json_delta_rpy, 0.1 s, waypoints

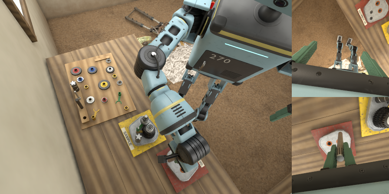R 582 -109 950, 0 0 -100, -67 -75 0, 17. L 395 177 1181, 0 0 -100, 0 -100 0, 110. Base. Camera 724 -252 1624, -47 -9 -88, -34 93 9

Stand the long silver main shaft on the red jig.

{"right": {"position": {"x": -5.6, "y": 81.4, "z": -10.5}, "rotation": {"roll": 0.4, "pitch": -0.1, "yaw": 0.2}, "grip": 0.00}, "left": {"position": {"x": -0.4, "y": -0.3, "z": 0.8}, "rotation": {"roll": -0.1, "pitch": -0.1, "yaw": 0.0}}, "base": {"forward": 0.2, "left": 0.0, "turn_left": 0.0}}
